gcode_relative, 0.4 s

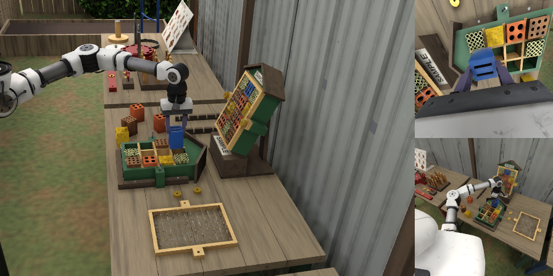R 790 -234 945, 0 1 -100, -93 37 0, 50. Base. Camera 37 -1408 1730, 53 68 -51, 81 -58 6

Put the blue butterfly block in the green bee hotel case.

G91 G1 X14.4 Y9.5 Z-17.8 A0.1 B0.0 C-0.4 S40.9
